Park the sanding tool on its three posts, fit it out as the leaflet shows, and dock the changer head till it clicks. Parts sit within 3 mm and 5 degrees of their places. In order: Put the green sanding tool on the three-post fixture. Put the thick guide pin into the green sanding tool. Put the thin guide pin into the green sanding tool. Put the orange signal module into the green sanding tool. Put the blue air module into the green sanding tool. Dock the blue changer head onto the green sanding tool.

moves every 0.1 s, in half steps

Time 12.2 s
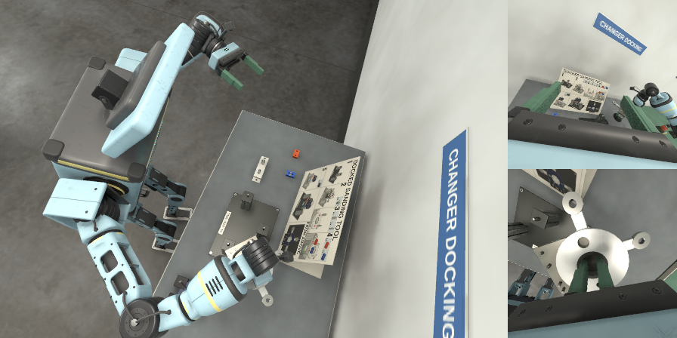C563 R518728280500600500541500409017e452696244 L513665409578521441446474420110e470703502

R477458591500464500500e520462520
R477466594501464498500e523464523
R477468594501464498500e525464527
R477484594500464500500e533478533
R479490592501464498500
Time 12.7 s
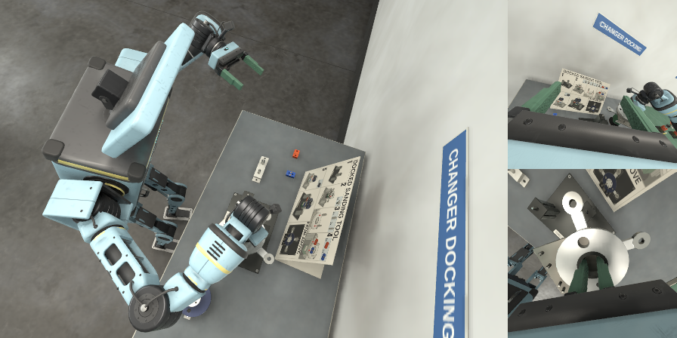C563 R512723305500600499569499428017e459688251 L513665410578520441446474420110e470703502

R478514587502464501500
R480530578502466501500
R484540563501468498500
R486546550500472500500
R489542534500480500500
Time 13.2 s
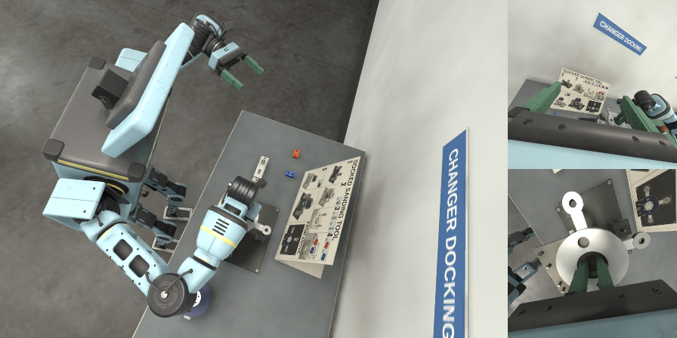C563 R508735322500600499587500451017e466693258 L513665410578521441446474420110e470703502

R492532524500486500500
R495520513500490500500
R495510509502492501500
R498500506
hold
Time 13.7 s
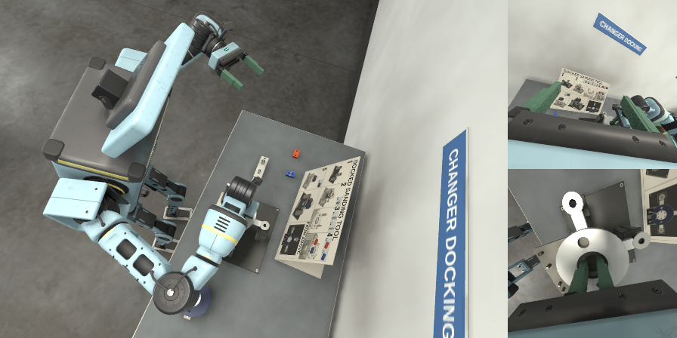C563 R507741325500600500591500458017e468697259 L513665410578521441446474420110e470703502

hold
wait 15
R498492499
R498496499
R498498496500502497500
R498498493
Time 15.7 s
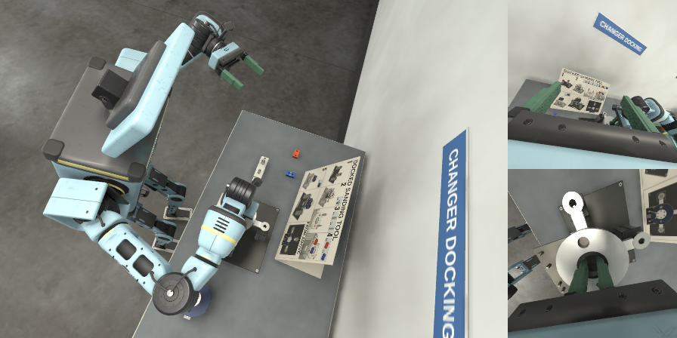C563 R507742325501600500590499457017e468697258 L513665410578521441446474420110e470703502

R497498495501500498500
R498500499501500498500
R500502500
R500502500
R497500500
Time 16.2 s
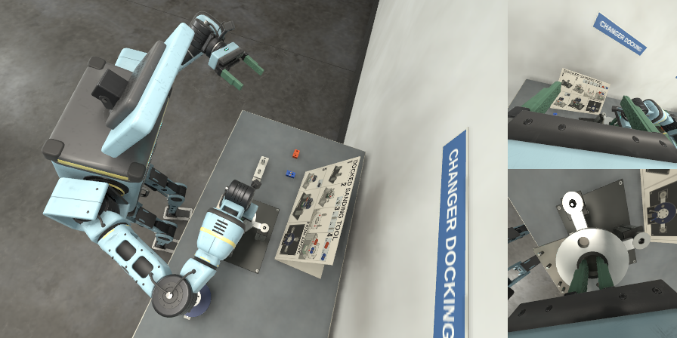C563 R507745324502600501590498457017e467699257 L513665410578521441446474420110e470703502

R498500499
R498502499
R498504499
R500502500
R500502500
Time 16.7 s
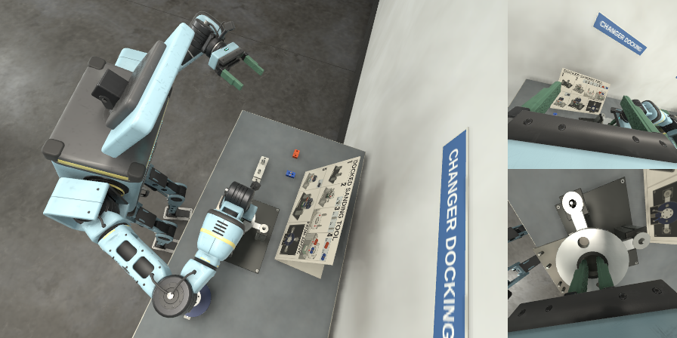C563 R507748324502600501590499457017e467700257 L513665410578521441446474420110e470703502

R500502500
R498502499
R498504499
R500508497
R500510497e498498499
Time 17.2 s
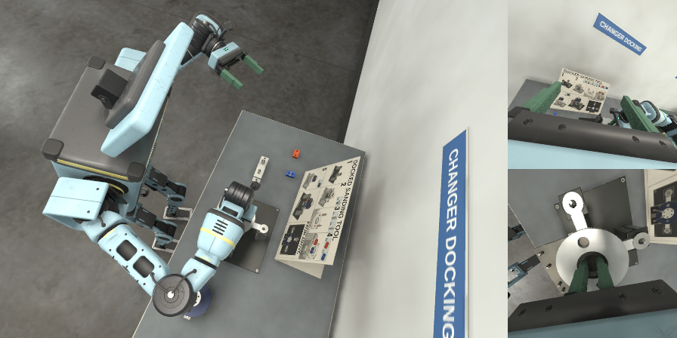C563 R507749324502600500590498457017e467701257 L513665410578520441446474420110e470703502

hold
hold
hold
hold
hold
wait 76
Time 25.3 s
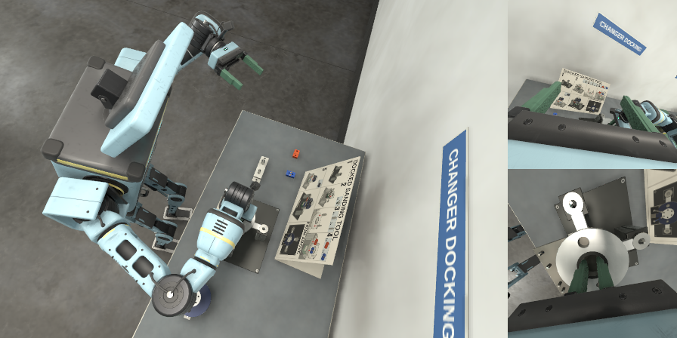C563 R507749324502600500590498457017e467700257 L513665410578520441446474420110e470703502

hold
hold
R500510497500502500491
R500510497500502500491
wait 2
R500504497
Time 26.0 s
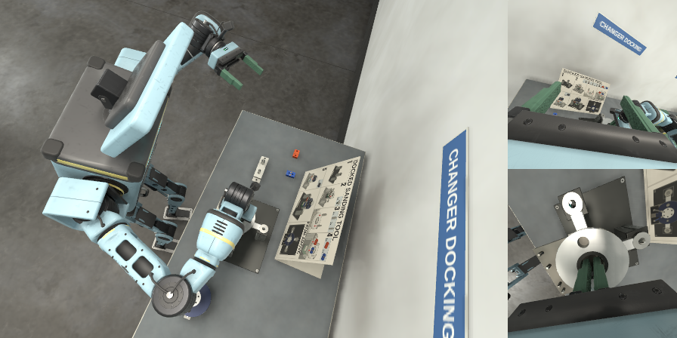C563 R507749324503600500590498456007e467700257 L513665410578520441446474420110e470703502

R500484497
R502460504500502500500
R510446533505508497503
R516448561509514492530
R524470583513520487500
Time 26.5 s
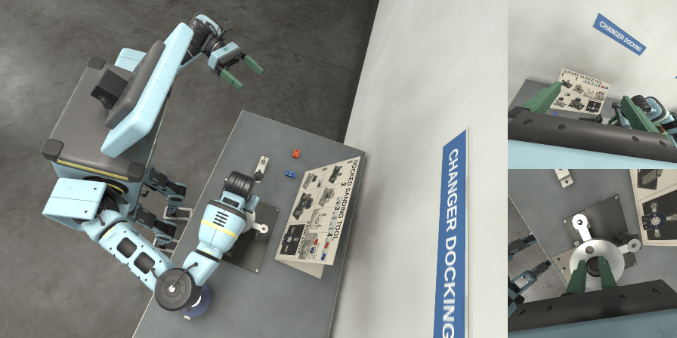C563 R509739330506600504587497451023e469696261 L513665410578520441446474420110e470703502

R529492593514524485500
R529508599515526484500e535502556
R529514599516524482500e532504556
R529524596518524484500e531514557
R527534592517526485500
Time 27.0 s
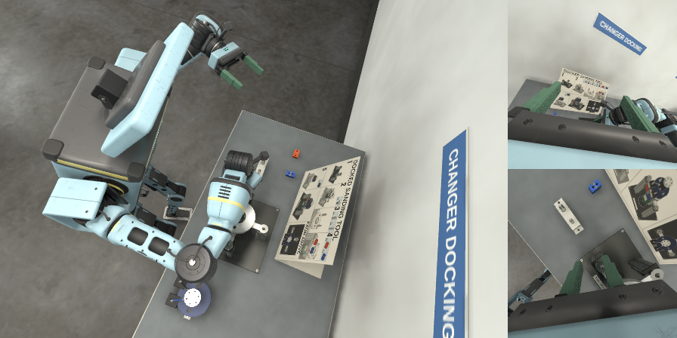C563 R518742359524596515571493430036e479697276 L513665410578521441446474420110e470703502

R527540589515526484500
R527546589516524482500
R526552584516524482500
R524556580517524485500
R522558578517524485500
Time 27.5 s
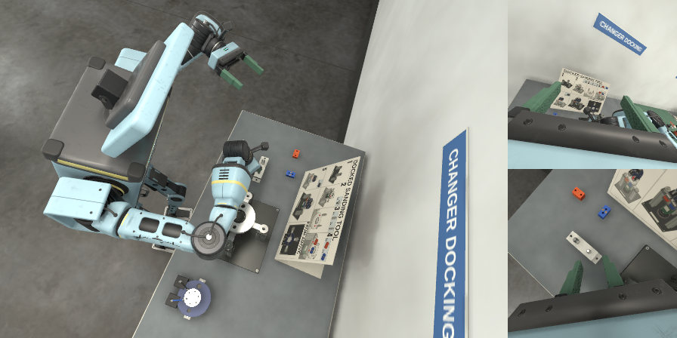C563 R525755382542588521552495415036e485706293 L513665410578521441446474420110e470703502

R524558577515524484500e510542569
R521556570512522484500e504538566
R519550560511518489500
R514540544509514492500
R509532527506510492500
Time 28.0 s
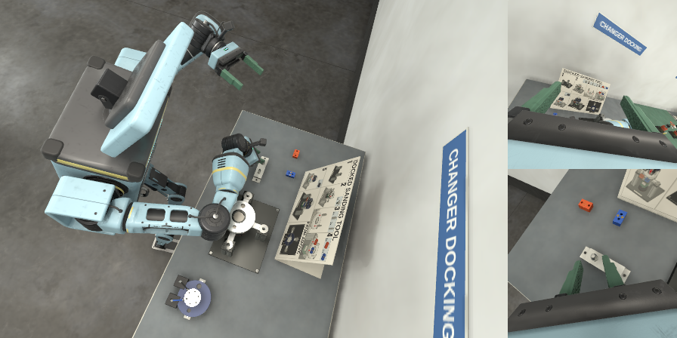C563 R530767398555581521536499407036e486716310 L513665410578521441446474420110e470703502

R505516514
R502506504501502498500
hold
R500500500
R501502498
R507514498
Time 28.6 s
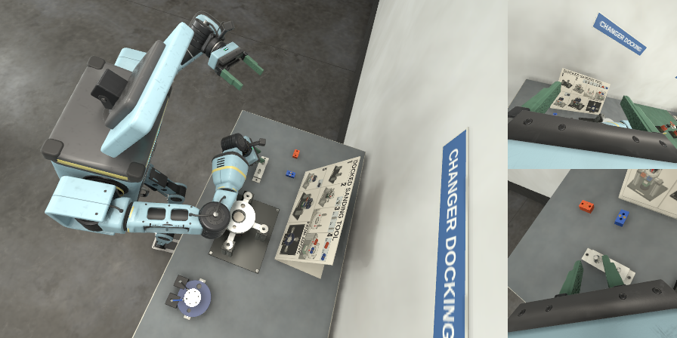C563 R531769399556580521535500406036e486718312 L513665410578520441446474420110e470703502

R515528497
R521542499
R523546500
R517540501
R510526503500500500464
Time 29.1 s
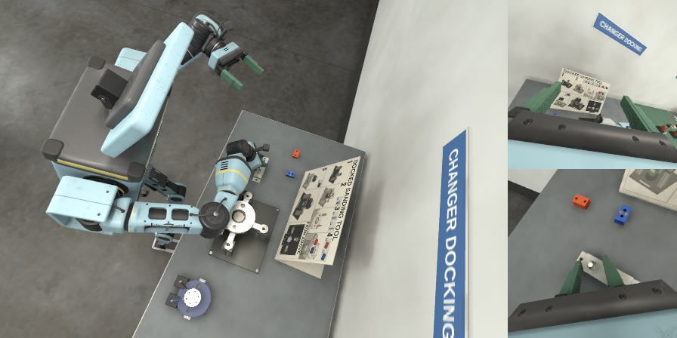C563 R536779399556580521535500406036e484723313 L513665410578521441446474420110e470703502

R506512502
R503506500
hold
hold
hold
hold
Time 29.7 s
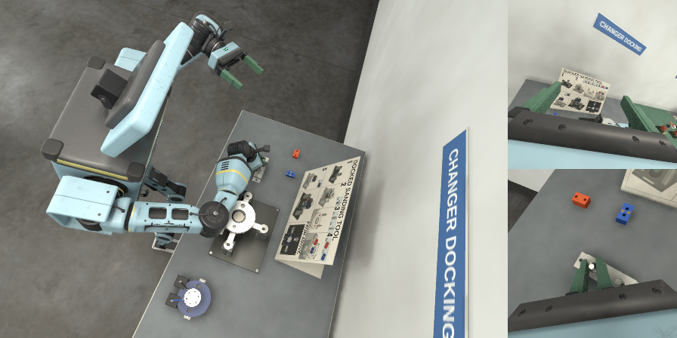C563 R536780399556580521535500406015e484724314 L513665410578520441446474420110e470703502

R501478498
R499452494
R494426478500496500500e510452467
R486416459500492500500e509446443
R481418440500490500500e505450422
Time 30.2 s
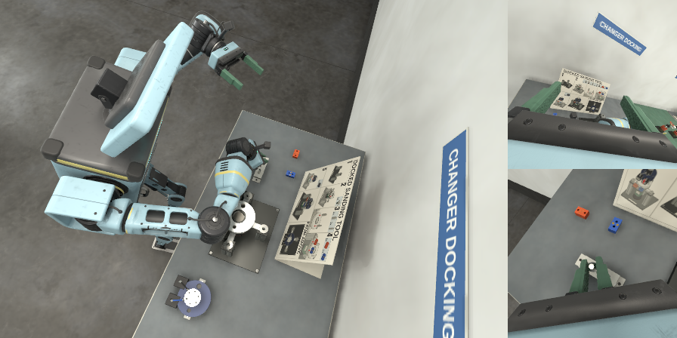C563 R534764393556580523538500408015e486716307 L513665410578520441446474420110e470703502

R474428429500488500500e496458411
R472432425500486500500e487460406
R472430422500484500500
R472436419499486502500
R470442418500486500500
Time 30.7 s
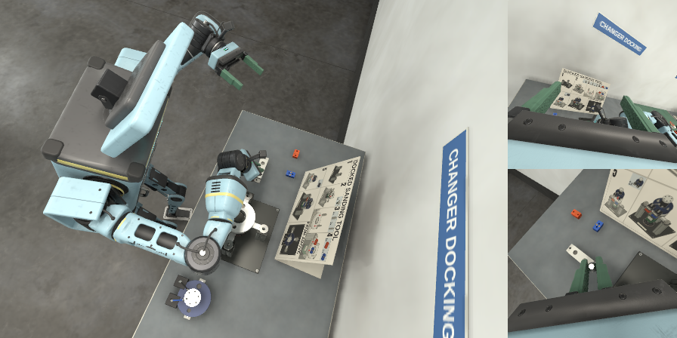C563 R528748374553580529548500412015e482705283 L513665410578520441446474420110e470703502

R468448414500486500500
R466456410500486500500e448474404
R467468406500486500500e438480404
R465478404499486502500e429490406
R466488410499486502500e426498417
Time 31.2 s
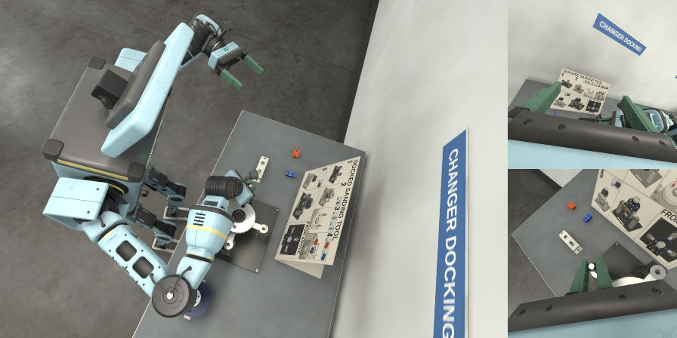C563 R518737347548580536560499420015e467700257 L513665410578520441446474420110e470703502

R469498420500488500500e429504429
R475506437500492500500e442506447
R483504456
R493502477500498500500
hold
